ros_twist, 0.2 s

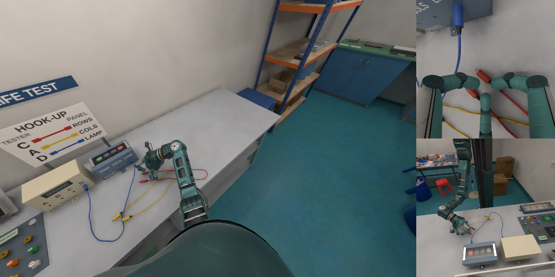R 411 395 23, -18 50 -85, 29 -80 -53, 22, tips 0 -20 137, 16 9 136, -17 10 136. Base. Camera 108 15 682, 66 12 -74, 18 -98 0

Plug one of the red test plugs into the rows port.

twist: {linear: {x: -0.007, y: 0.027, z: -0.048}, angular: {x: 0.16, y: 0.07, z: 0.01}}
gripper: {position: 0.022}
thumb: {thumb_x: 0.000, thumb_y: 0.000, thumb_z: 0.000}
index: {index_x: 0.000, index_y: 0.000, index_z: 0.000}
middle: {middle_x: 0.000, middle_y: 0.000, middle_z: 0.000}
cmd_vel: {linear: {x: 0.000, y: 0.000}, angular: {z: 0.00}}
